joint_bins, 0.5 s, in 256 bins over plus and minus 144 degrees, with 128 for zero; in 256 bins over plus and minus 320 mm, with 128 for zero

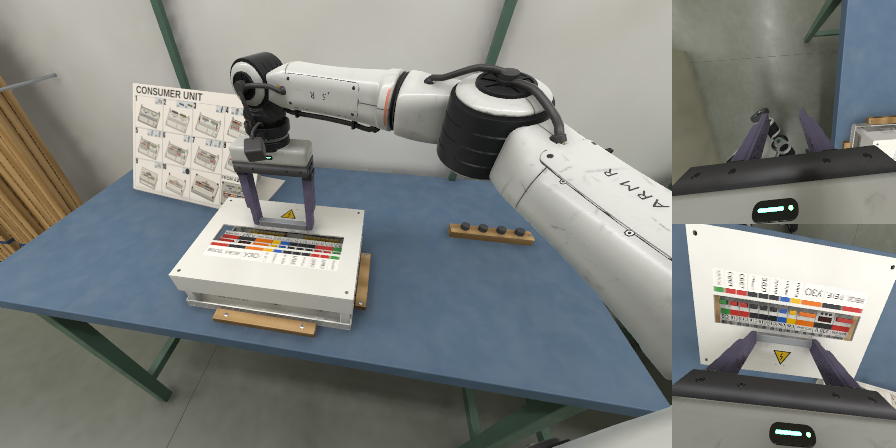R joints 99 5 -97 52 -79 91 -107, 579 -50 114, -1 0 -100, 45 89 0, 100. L joints 106 77 -87 119 102 -104 -69, 360 353 163, 0 0 -100, 92 -38 0, 55. Torso joints 347. Base. Camera 150 -25 474, 71 -23 -67, -30 -95 0

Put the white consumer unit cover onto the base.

127 128 127 129 127 126 128 178 128 128 128 128 128 128 128 110 128 128 128 128
